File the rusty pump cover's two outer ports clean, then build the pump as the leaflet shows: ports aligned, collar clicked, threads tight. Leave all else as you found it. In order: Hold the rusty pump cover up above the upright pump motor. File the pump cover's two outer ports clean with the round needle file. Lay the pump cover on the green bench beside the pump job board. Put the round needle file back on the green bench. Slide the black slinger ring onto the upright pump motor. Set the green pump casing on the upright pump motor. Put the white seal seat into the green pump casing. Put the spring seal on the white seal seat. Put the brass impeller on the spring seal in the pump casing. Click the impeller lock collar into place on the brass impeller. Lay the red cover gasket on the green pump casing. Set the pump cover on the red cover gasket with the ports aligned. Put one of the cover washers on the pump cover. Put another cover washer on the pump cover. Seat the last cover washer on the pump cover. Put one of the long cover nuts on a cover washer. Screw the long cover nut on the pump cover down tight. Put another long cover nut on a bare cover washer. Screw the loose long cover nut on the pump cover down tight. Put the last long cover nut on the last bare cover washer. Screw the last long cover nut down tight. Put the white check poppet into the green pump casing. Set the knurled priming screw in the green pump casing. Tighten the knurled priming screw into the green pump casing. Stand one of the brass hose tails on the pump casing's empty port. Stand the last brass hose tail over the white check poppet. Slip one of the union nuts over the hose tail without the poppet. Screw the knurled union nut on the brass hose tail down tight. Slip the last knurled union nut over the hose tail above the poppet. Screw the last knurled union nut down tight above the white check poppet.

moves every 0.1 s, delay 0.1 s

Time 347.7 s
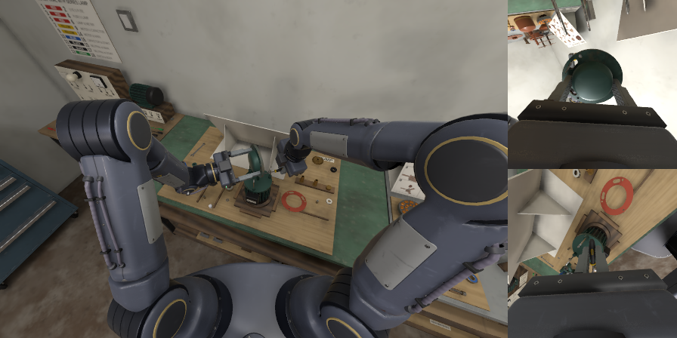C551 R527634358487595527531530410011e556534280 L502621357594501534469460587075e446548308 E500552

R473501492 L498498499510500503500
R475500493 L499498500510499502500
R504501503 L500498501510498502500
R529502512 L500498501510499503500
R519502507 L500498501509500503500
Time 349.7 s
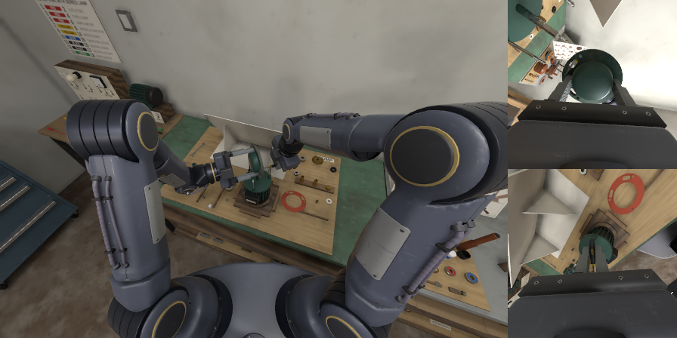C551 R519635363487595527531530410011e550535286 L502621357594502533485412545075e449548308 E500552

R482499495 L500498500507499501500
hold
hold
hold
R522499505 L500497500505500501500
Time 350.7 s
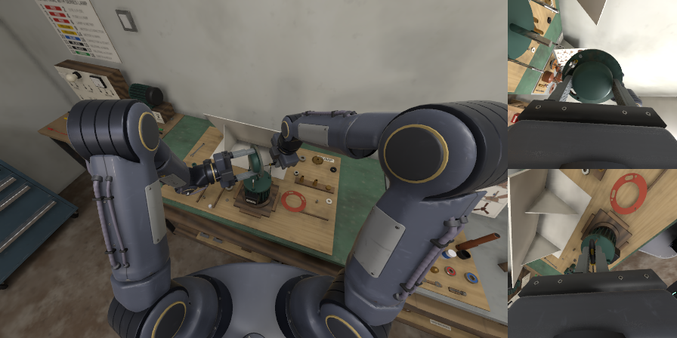C551 R519635365487595527531530410011e549536287 L502621357594501533492404528075e449548308 E500552

R504499503 L500497501510499503500
R530499512 L501498502510499502500
R521499508 L500498501510499503500e505501502
R491498497 L499498500509500503500
R472497491 L498498499509500503500
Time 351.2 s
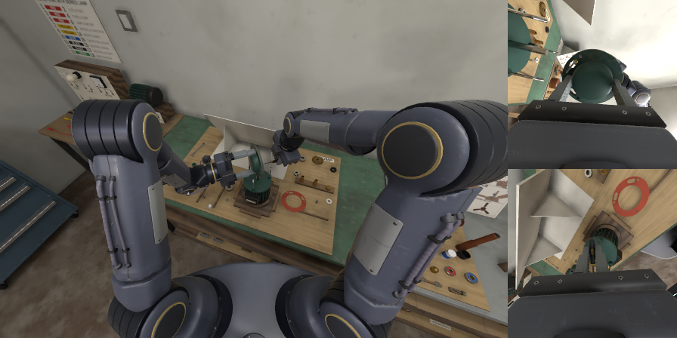C551 R520634367487595527531530410011e550536289 L502621357594501533498401511075e451548308 E500552

R474497493 L499498500510499502500
R504498503 L500498501510499503500
R530499511 L501498501510499503500
R521498507 L501498501510499503500
R492497497 L500498500510500503500
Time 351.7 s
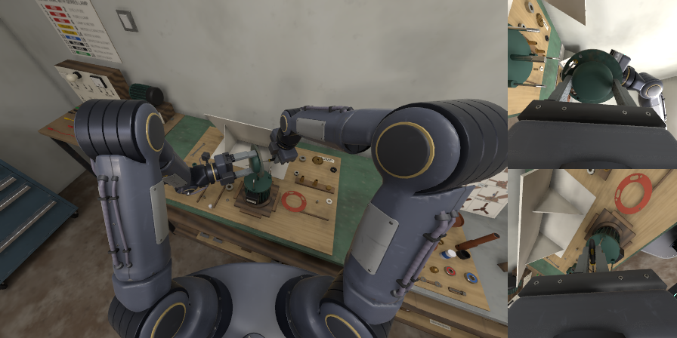C551 R522633370487596526532529410011e550537290 L502621357594501534503400496075e451548308 E500552

R473496492 L498498499509500503500
R475497493 L498498500509499502500
R504498502 L500498501510499502500
R530498510 L501498501510500503500
R521498506 L501498501510500503500
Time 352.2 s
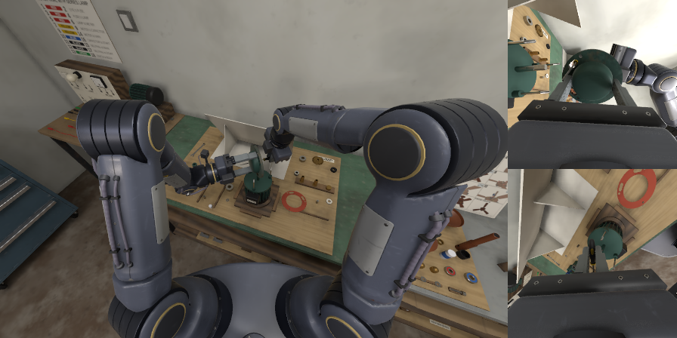C551 R521632371487595527532530410011e550537290 L503622357594501534508402481075e452548309 E500552

R492497497 L500497500510499503500
R473496491 L498497499510499503500
R475496492 L499497499510500502500
R504497502 L500498501510500502500e505502502
R531498510 L501498501510499503500
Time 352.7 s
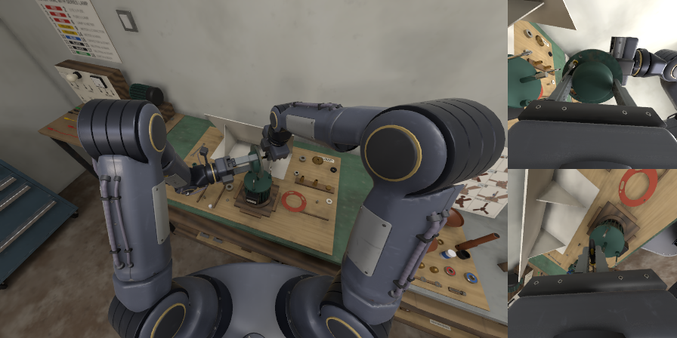C551 R516630371487595527532530410011e548537290 L503621357594501533513407466075e454548309 E500552

R521498506 L501498501510499503500
R493496496 L499498500509499503500
R473495491 L498498500509499503500
R475496492 L499497500510500503500
R504496501 L500498500510500502500
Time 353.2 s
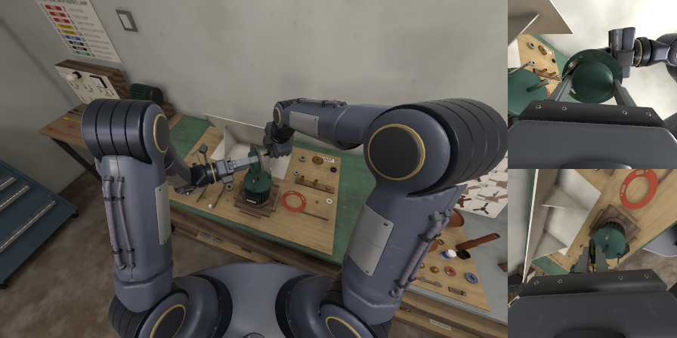C551 R514628372488595528531530410011e547537290 L502621357594502533519415452075e454548308 E500552

R530497509 L501498501510499502500
R521497505 L500498501510499503500
R493496495 L500498500509499503500
R474495489 L498498500509499503500
R475496491 L498498500509499502500
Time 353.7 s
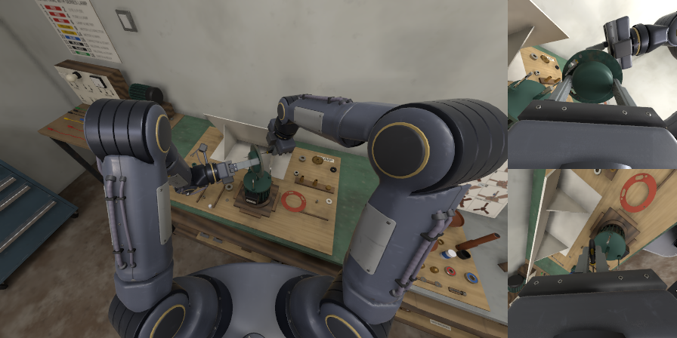C551 R516626373487595527531530410011e548537289 L503621357594501534523424439075e455548308 E500552

R504496501 L499498501510500502500
R531497509 L500498501510500503500
R521497504 L501498501509499503500e505500501
R493496494 L500498500509499503500
R474495489 L498498500509499502500
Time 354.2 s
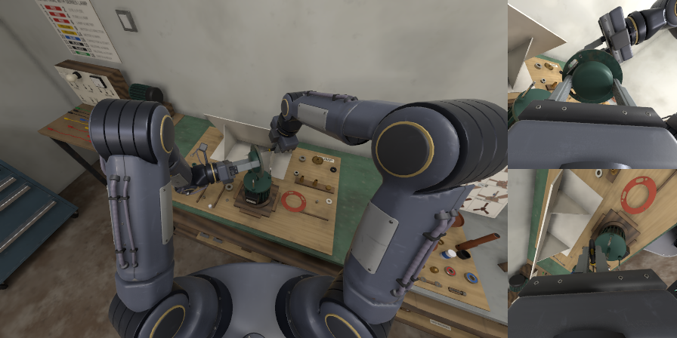C551 R519625374487595527531530410011e549537289 L502622357594501534527437428075e456548309 E500552

R476496491 L498498500509500502500
R504496500 L500497501510499503500
R531497508 L501497501510499503500
R522497503 L501498501509499503500
R493497494 L500498500509500503500
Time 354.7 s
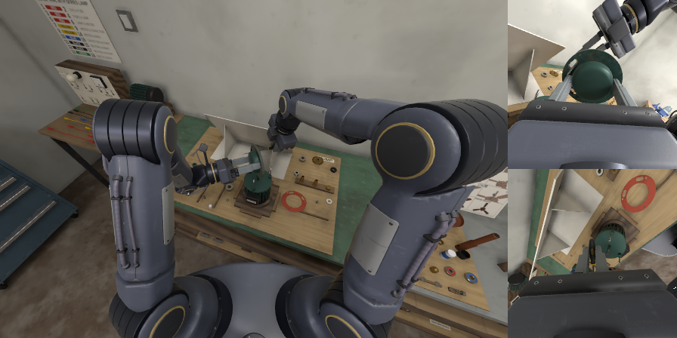C551 R521623375487595527531530410011e550537289 L502622357594501534530450418075e457548309 E500552

R474495488 L498498499509499502500
R472495488 L498497500509499502500
R482497491
hold
hold
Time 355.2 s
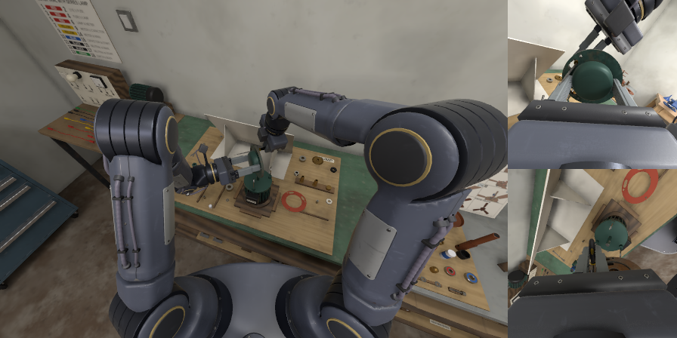C551 R512621372487595528531530410011e547536288 L502621357594501534532460414075e457548309 E500552

hold
R518498512
R533496525
R518496518
R490497500
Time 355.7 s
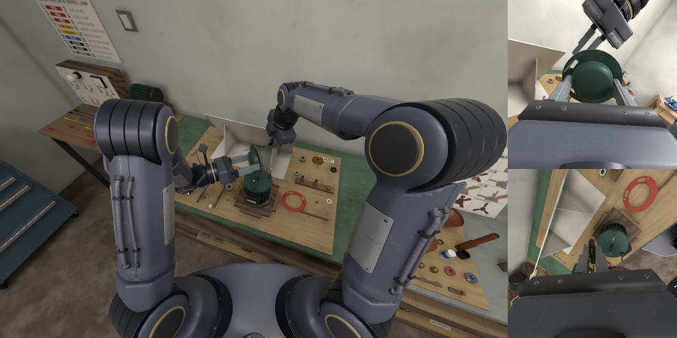C551 R520620378487596526533529410011e549538292 L502621358594501535532461414075e457548308 E500552

R473497489
R477497489
R505499501 L501499498
R530500512
R520500508
